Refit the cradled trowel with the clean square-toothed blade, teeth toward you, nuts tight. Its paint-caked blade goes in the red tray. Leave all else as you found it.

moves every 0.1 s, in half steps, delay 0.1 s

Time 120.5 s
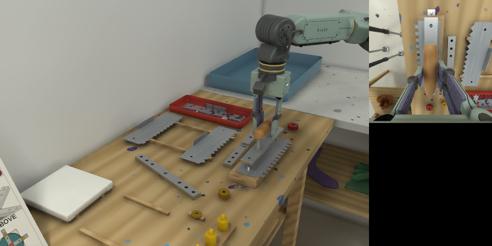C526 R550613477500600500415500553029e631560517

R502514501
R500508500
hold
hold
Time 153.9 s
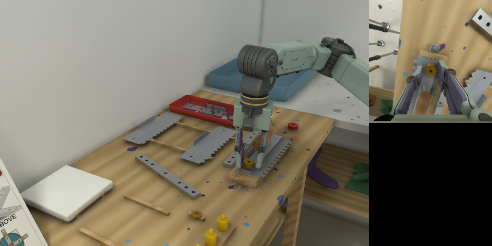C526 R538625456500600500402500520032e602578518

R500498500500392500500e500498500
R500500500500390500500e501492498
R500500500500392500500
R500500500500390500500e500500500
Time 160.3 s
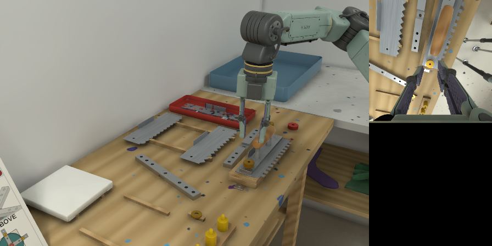C526 R539606460500600500597500476033e610558513

R534500585500424500500
R537502595500414500500e570534520
R537502597501410498500e580506507
R539500599501408498500e581492498
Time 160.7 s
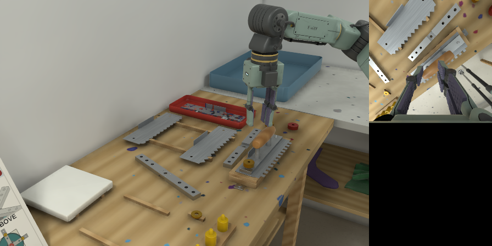C526 R546606479500600499594501534033e622567519

R537500597500408500500e571504498
R537502597502408501500e561512498
R537510597503406500500e561508495
R538520596503406500500e556502492
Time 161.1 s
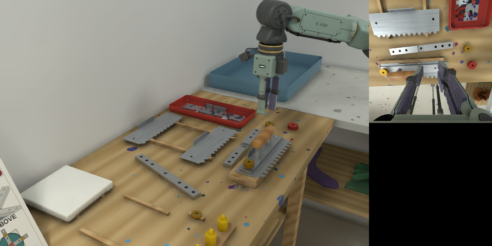C526 R554607501500600499551501586033e638569519

R536534592500408500500e549512494
R533544587500410500500e542512494
R530546580502414501500e532520497
R527540570503424500500e527518498
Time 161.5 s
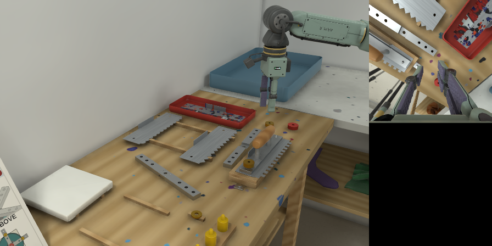C526 R562614520500600499486501599033e649571518

R521532556503440500500e521504496
R512520534502462501500e511496496
R505510516502480501500e507500498
Re500502500
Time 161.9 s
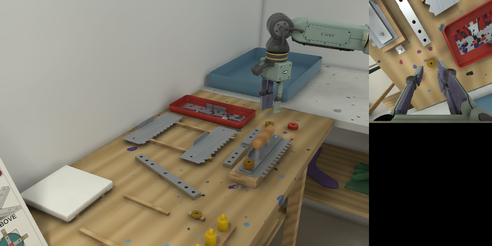C526 R566621531500600500450500586033e654573517

hold
hold
hold
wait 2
R502516501500500500505
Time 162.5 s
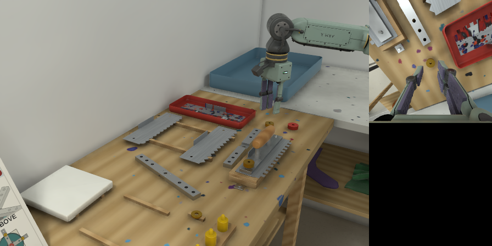C526 R566621531500600500449500586033e654573517

R503532502
R502544501
R500546500
R500542500
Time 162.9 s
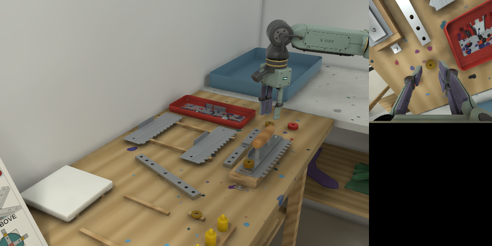C526 R566627531500600500449500586038e655576518

R500532500
R500516500
hold
hold
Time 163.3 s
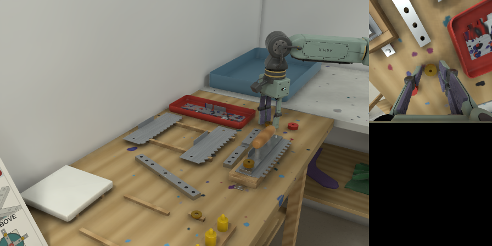C526 R566634531500600500449500586038e655579518

R500500500500500500462
hold
hold
hold
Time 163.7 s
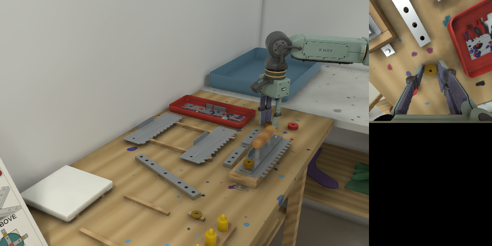C526 R566634531500600500449500586029e655579518

hold
hold
hold
hold
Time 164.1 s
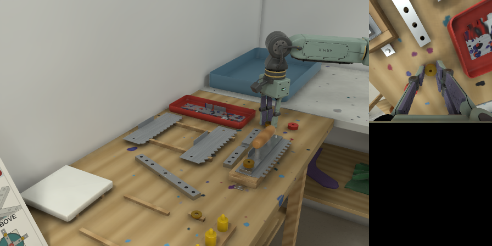C526 R566634531500600500449500586025e655579518

R500498500500496500500
R500486500500478500500
R500470500500458500500
R500454500500434500500
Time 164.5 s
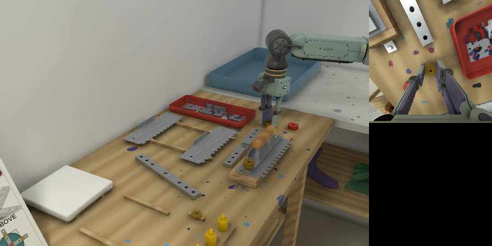C526 R566632531500600500439500579025e655579518

R500444497500412500500
R499446484500400500500e495466494
R497458470501400498500e495466494
R496468452501398498500e493490500
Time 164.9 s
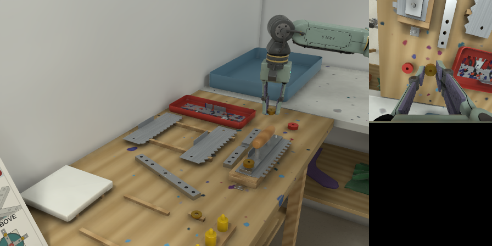C526 R566620529500600500403500525025e655575518

R494478441498400499500e498482496
R492484437498400499500e495480496
R493482435498398499500e490498503
R493482435500396500500e491488498
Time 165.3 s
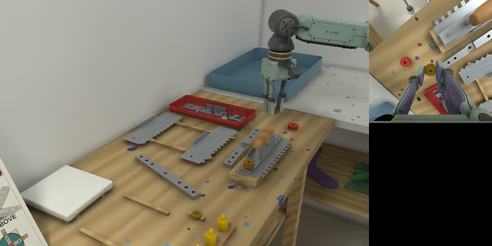C526 R565615516500600501413501451025e654571517

R493484435500398500500e491486498
R493482435498400499500e482502507
R495484444498410499500e476518512
R495488456498428499500e479518512
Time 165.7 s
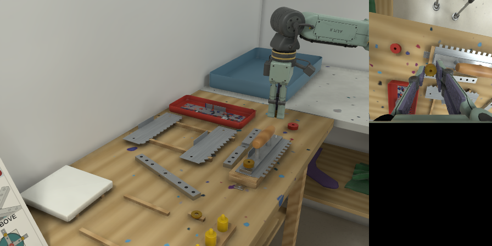C526 R563612502500600501470501405025e651570517

R497492468498450499500e484512508
R499496484498476499500
hold
R500500500
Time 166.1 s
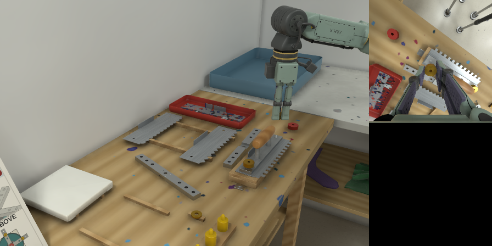C526 R563610496500600500501500400025e647573519

hold
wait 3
R497518500
R497538500502502501500
R497548500
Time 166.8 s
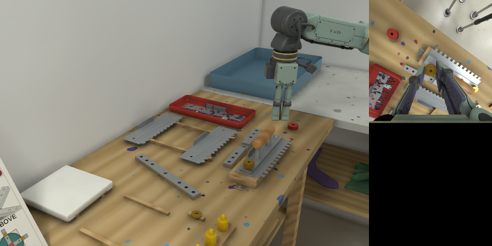C526 R563612497500600500501500400025e647573519

R500546500
R500536500
R500524500
R500518500
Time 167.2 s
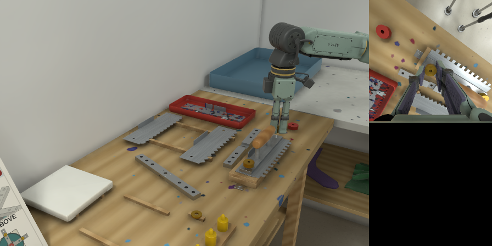C526 R563621496500600501500501400025e648578520

R500514500
hold
R500502500
hold
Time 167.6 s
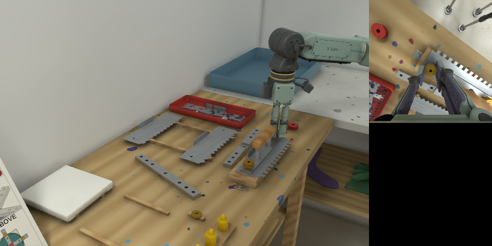C526 R563624496500600501500501400025e648580520

hold
R500502500500522500500
R500502500500548500500
R502502501500578500500
R502502501500598500500e511462488
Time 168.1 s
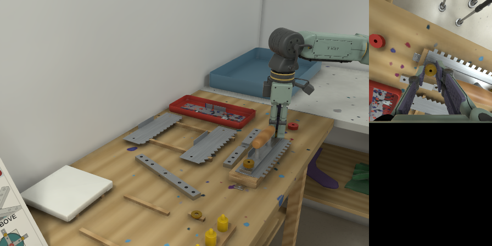C526 R563624497500600501475501403025e648578520

R502502501500608500500
R502502501500610500500
R502502501500610500500
R502502501500612500500
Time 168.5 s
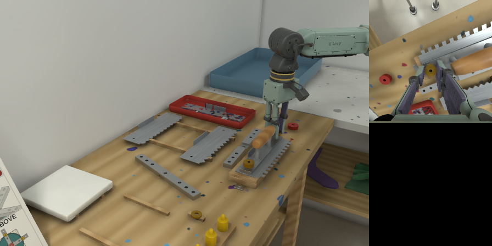C526 R563624497500600500413500451025e650570517

R502502501500612500500e505484494
R503502500500610500500e506498499
R503502500500610500500e502504501
R503502500500612500500e504498498
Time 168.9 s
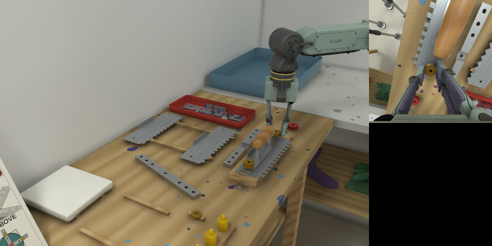C526 R563624497500600500405500532025e651565515

R503502500500610500500e503502500
R503502500500612500500e503500500
R501502498500610500500e502504501
R501502498500610500500e501498498
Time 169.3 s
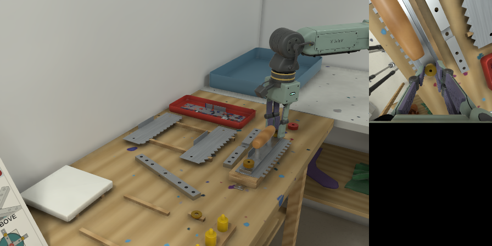C526 R563624496500600499461500592025e652565515

R501502498500608500500e500502500
R501502498501612498500e500498500
R501502498500610500500e499504502
R501502498500612500500e498498499
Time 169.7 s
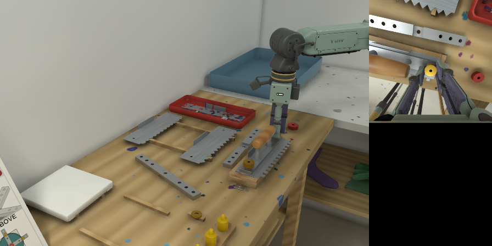C526 R563624496500600500541500591025e652565515

R501502498498610499500e497502500
R500502500498610499500e498498499
R498502499498612499500e496502502
R500502500500610500500e496498499
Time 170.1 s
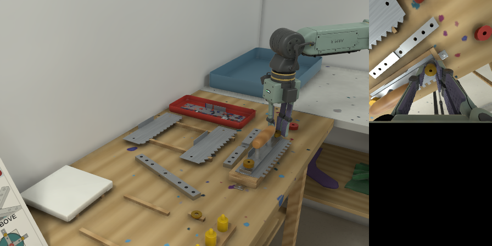C526 R563624496500600500595501531025e652564515

R500502500500612500500e497502500
R500502500498610499500e498498499
R500502500498610499500e496502502
R500502500500602500500
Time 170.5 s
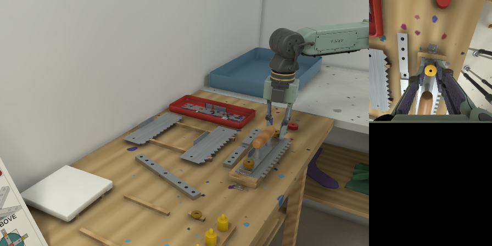C526 R563624496500600500587500450025e651564515

R500502500500564500500e499488494
hold
hold
hold
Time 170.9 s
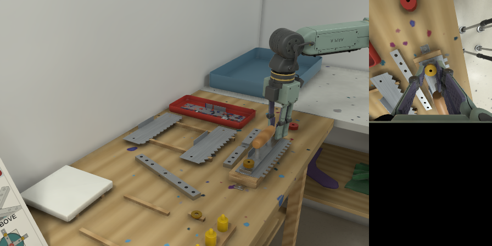C526 R563624496500600500561500421025e651563515

R500502500500478500510
R500502500500452500508
R502502501500422500500
R502500501500400500500
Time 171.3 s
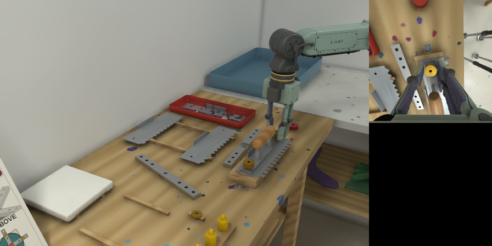C526 R563625496500600500578500438033e651565515

R500500500500390500500
R500500500500390500500e491548516
R500500500500390500500
R500500500500390500500
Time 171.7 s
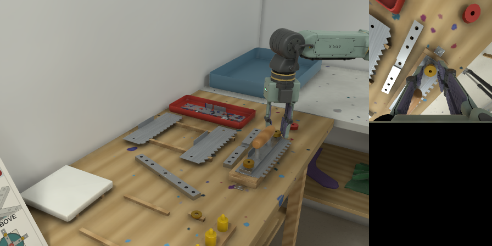C526 R563624496499600500599501515033e650574519

R500500500500390500500e496506502
R500500500501390498500
R500500500500390500500e500488497
R498500499500390500500
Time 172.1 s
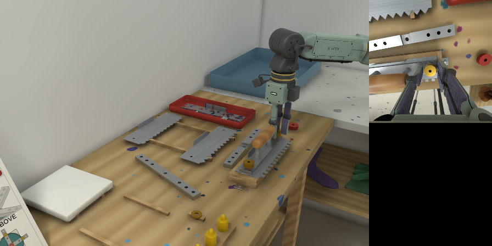C526 R563624496500600500555500583033e649578520

R501500498500388500500e500498500
R500500500500390500500e503498500
R500500500500390500500e500500500
R500500500500390500500e501494498
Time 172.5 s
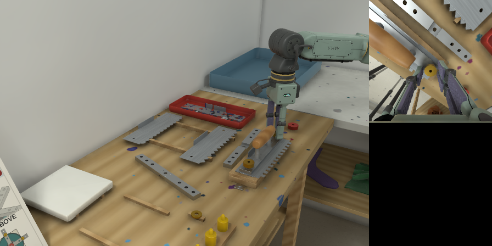C526 R563624496500600500475500597033e649577520

R500500500500390500500
R500498500500390500500e503496500
R500500500500390500500
R500500500500392500500e503498500
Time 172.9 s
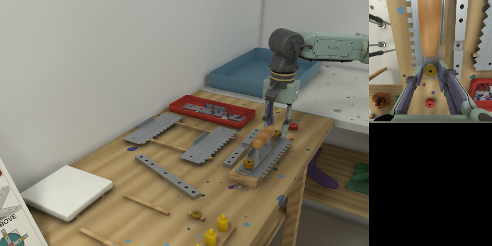C526 R563624496500600500411500547033e649577520

R500500500500390500500e501496498
R500500500500388500500e500502500
R500500500500388500500e501496498
R500500500500388500500
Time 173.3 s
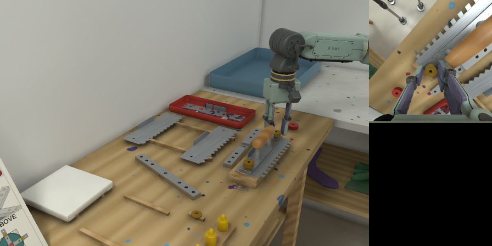C526 R563624496500600500406500466033e649578520

R500500500500390500500e501494498
R500500500500388500500e498496499
R500500500500388500500
R500500500500398500500
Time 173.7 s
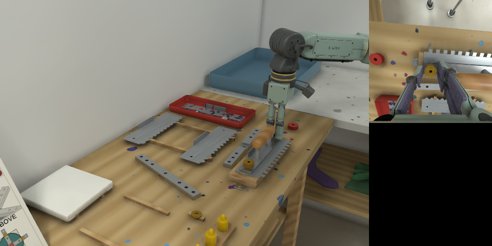C526 R563624496500600500462500408033e649577520

R499500502500434500500
R500500500
hold
hold
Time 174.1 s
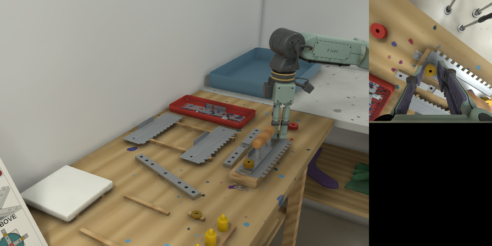C526 R563624496500600500501500400033e648583521

R500500500500522500467
R500500500500548500500
R500500500500576500500
R500500500500598500500
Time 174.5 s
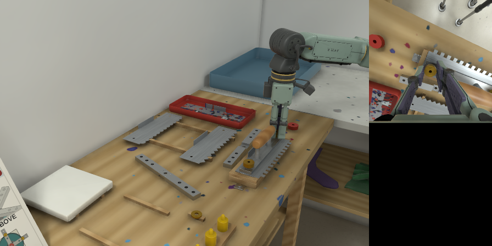C526 R563624496500600500476500403027e648581521

R501500498500610500500e510454487
R501500498500612500500
R501500498498610499500
R501500498498612499500
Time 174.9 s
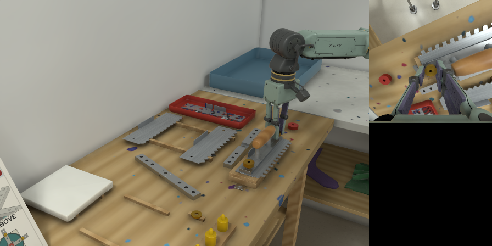C526 R563624497500600501413500450025e650572518

R500500500500612500500
R500500500500612500500e502484494
R498500499500612500500e498496499
R498500499500612500500e499504502
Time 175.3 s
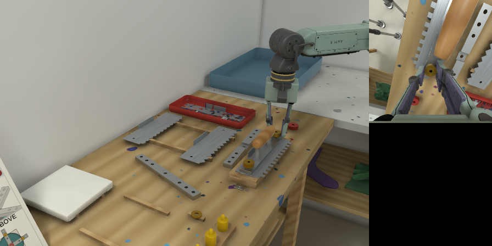C526 R563624496500600500405500531025e651565516

R500500500500610500500e500498500
R500500500500610500500e499502502
R500500500500610500500
R500500500500612500500e501498498
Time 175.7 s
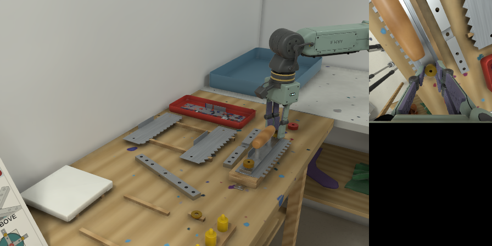C526 R563624496500600500459500591025e651565516

R500500500500612500500e502506501
R500500500500612500500e499510504
R500500500500610500500e500500500
R500500500500612500500e502504501
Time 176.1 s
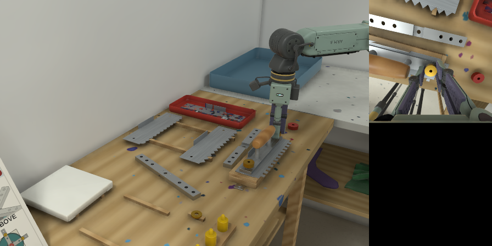C526 R563624496500600500539500592025e651565516

R502500501500612500500e501498498
R502500501500610500500e502502501
R502500501500610500500e501498498
R502500501500610500500e500502500
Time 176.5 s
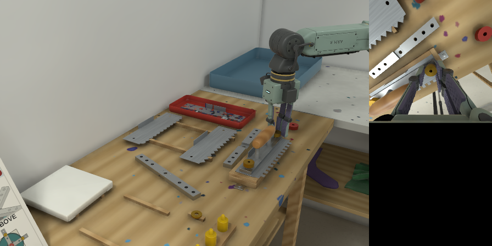C526 R563624496500600500595500532025e651566516

R502500501500612500500e501498498
R502500501500612500500e502502501
R503500500500612500500
R503500500500602500500e505468486
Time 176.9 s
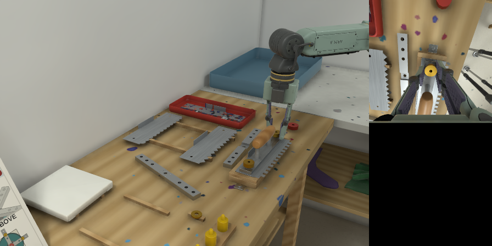C526 R563624496500600500587500451025e651565516

R503500500500564500500
R501500498500522500500
hold
hold
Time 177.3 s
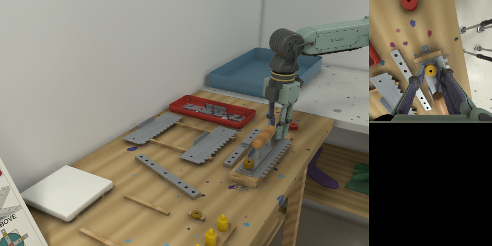C526 R563624497500600500562500421025e652561514

R501500498500478500510
R501500498500452500507
R501500498500422500500
R500500500500400500500
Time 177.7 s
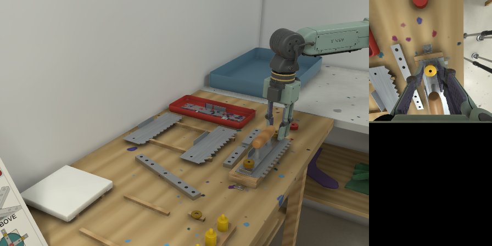C526 R563624496500600500579500438032e652563515

R500500500500390500500e491550518
R500500500500390500500
R500502500500392500500
R500500500501390498500
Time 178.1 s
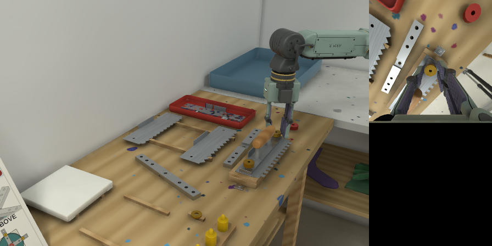C526 R563624496500600500599501515032e651573518

R500500500501390498500e492520507
R500500500500390500500e499506502
R500500500500390500500e499506502
R500500500500390500500e501494498
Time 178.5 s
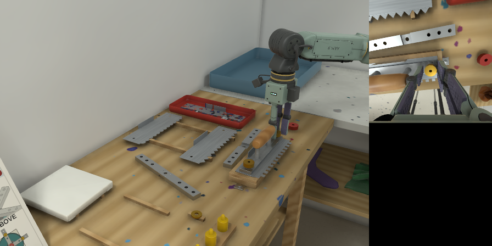C526 R563624496500600500555500584032e649577520

R500500500500392500500
R500500500500390500500e501494498
R500500500500390500500
R500500500500390500500e500500500
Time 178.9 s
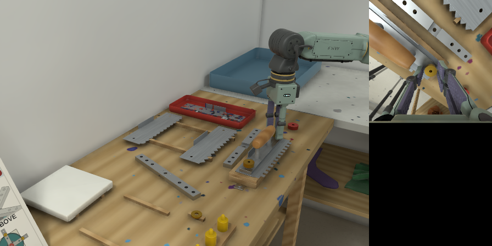C526 R563625496500600500476500597032e649577520

R500500500500388500500e501496498
R500500500500388500500e500500500
R500500500500390500500e501494498
R500500500500388500500
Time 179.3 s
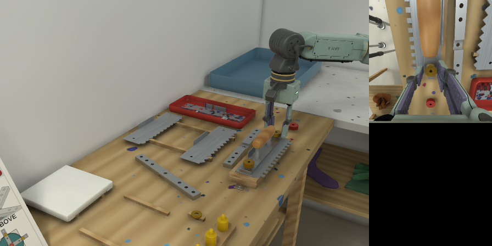C526 R563624496500600500412500547032e649578520

R500500500500390500500e501496498
R500500500500392500500
R500500500500390500500e498496499
R500500500500388500500e501494498
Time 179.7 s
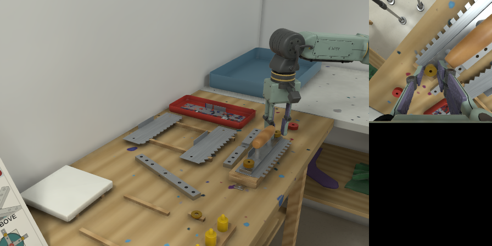C526 R563624496500600500406500466032e649578520

R500500500500390500500e500500500
R500500500500390500500e498498499
R500500500500392500500
R500500500500400500500
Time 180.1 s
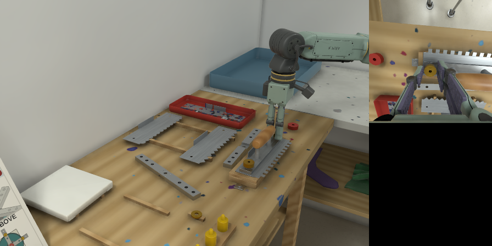C526 R563624496500600500461500408032e649577520

R500500500500434500500
hold
R500500500
R500500500500500500500
